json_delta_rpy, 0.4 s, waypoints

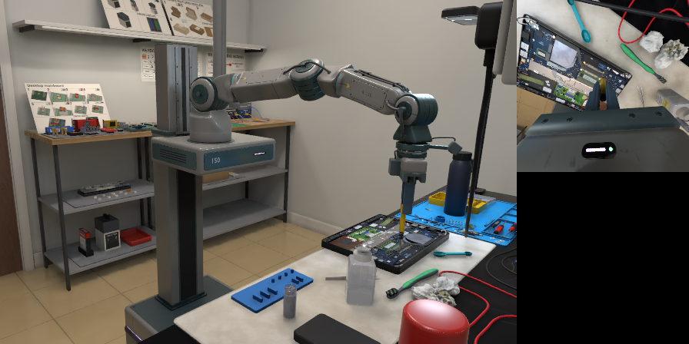R 776 11 130, 2 0 -100, 57 -82 1, 10. Base. Camera 1150 -848 409, -69 69 -23, 70 71 2

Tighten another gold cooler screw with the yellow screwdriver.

{"arm": {"position": {"x": 0.0, "y": -0.5, "z": 4.0}, "rotation": {"roll": 0.0, "pitch": 0.0, "yaw": -4.6}, "grip": 0.00}, "base": {"forward": 0.0, "left": 0.0, "turn_left": 0.1}}
